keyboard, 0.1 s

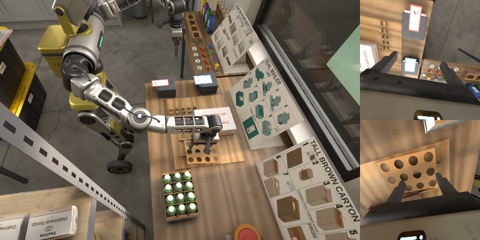R 124 863 410, -17 99 -3, -98 -17 -12, 78. L 2 654 893, 0 100 0, -8 0 100, 110. Base. Camera 948, 3 84 55, 100 -4 0

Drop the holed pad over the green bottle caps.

R> f1
